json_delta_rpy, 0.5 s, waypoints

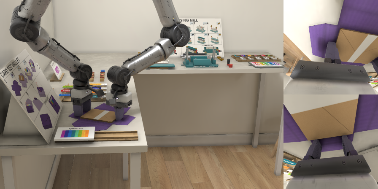R -156 70 815, 0 0 -100, 6 -100 0, 60. L 18 81 816, 1 0 -100, -100 -6 -1, 0. Base. Camera 707 -1215 1384, -39 87 -31, 91 42 1

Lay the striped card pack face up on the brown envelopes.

{"right": {"position": {"x": 1.1, "y": -28.7, "z": 25.2}, "rotation": {"roll": -0.4, "pitch": 0.1, "yaw": 8.0}}, "left": {"position": {"x": 3.1, "y": -2.8, "z": 25.1}, "rotation": {"roll": 0.0, "pitch": 0.6, "yaw": 0.9}, "grip": 0.01}, "base": {"forward": -0.2, "left": 0.2, "turn_left": 0.0}}
